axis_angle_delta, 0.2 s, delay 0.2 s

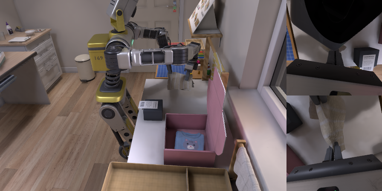R 434 54 156, -14 5 -99, 32 95 1, 5. L 328 89 190, 23 -8 -97, -32 -95 0, 2. Base. Camera 254 -1125 810, -8 83 -55, 100 5 -6

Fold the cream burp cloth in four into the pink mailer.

right position: -0.4 -5.0 3.0; rotation: -0.01 0.04 -1.00 10.3; gripper: 0.0
left position: 0.3 -2.8 3.0; rotation: 0.00 0.01 -1.00 10.3; gripper: 0.0
base: 0.0 0.0 0.0
